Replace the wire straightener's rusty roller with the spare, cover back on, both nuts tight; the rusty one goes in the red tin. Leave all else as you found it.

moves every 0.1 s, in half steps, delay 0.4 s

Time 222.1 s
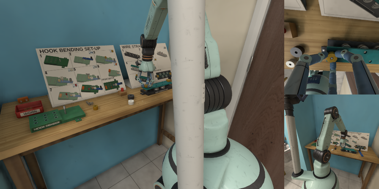C524 R506582461500600500599500514022t500481646i519507646m488513646e525466396

R501498498499538502500t500530481i464494475m521463473
R500496494500520500500i466497478m519461473
Rt501529482m518459473
Rt501529482i466499479m517458473
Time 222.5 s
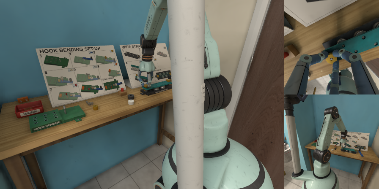C524 R506582462500600501594500465019t500482645i516501644m495518644e525466396

Rt501529481i466500479m516456472
Rt501530481i466501479m515455471
Rt502530481i465502479m514454471
Rt502530481i465504479
Rt502530481
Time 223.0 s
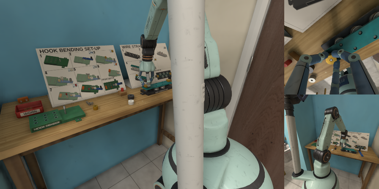C524 R506582463500600500589500454019t500483645i515501644m497519643e525466396

Rt501516492i480499490m514471484
Rt500499500i500499500m500499500
Rt500498500i502501500m498501500
R498496496t500497500i502503500m496502500
Rt500490500i508509500m486504501
Rt500475500i519519501m471509502
Rt500480500i521521501m470505502
Rt500489500i512513501m480500501
Ri504505501m491496501
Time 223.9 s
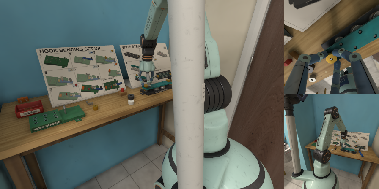C524 R506582462500600500588500453025t500479646i520500644m495521643e525466396

Ri499501501m498496501
hold
Rm500499500
Rm500499500
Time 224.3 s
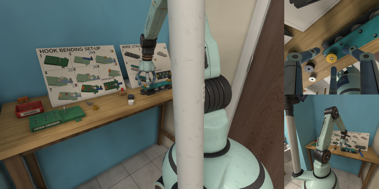C524 R506582462500600500588500453071t500457646i538521646m464525646e525466396

hold
R500492500
R500482500
R501462498503500503500
R501440496507500504500
R505426485515500505500
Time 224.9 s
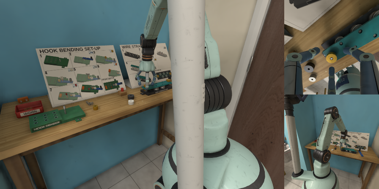C524 R506582462500600500588500453070t500457646i537522647m463522647e525466396

R513424466516500506500
R522426450516500506500
R525436440515500505500
R528440434513500503500
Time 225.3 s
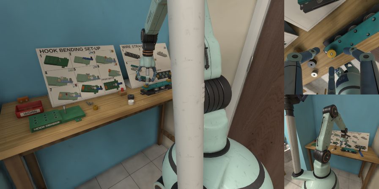C524 R506573462499600503588503453070t500457646i537522647m463522647e527463390

R525446440510500503500
R516468463506500502500
hold
hold
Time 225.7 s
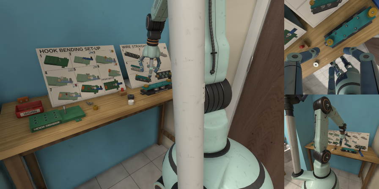C524 R510558452494599516588513454070t500457646i537522647m463522647e534457367

hold
hold
hold
hold
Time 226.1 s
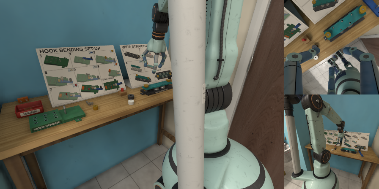C524 R514550444492597521588517455070t500457646i537522647m463522647e538456353

hold
hold
hold
hold
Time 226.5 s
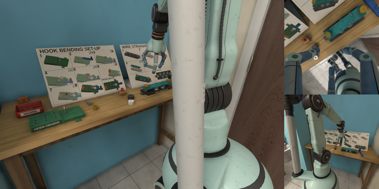C524 R514550444492597521588517455070t500457646i537522647m463522647e538456353

hold
hold
hold
hold
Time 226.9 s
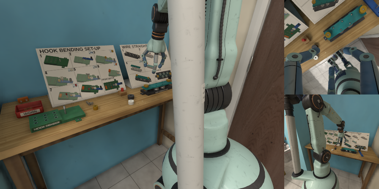C524 R514550444492597521588517455070t500457646i537522647m463522647e538456353

hold
hold
hold
hold
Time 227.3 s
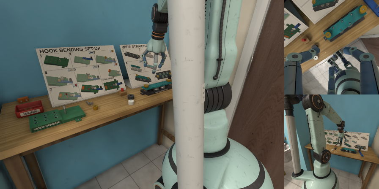C524 R514550444492597521588517455070t500457646i537522647m463522647e538456353

done
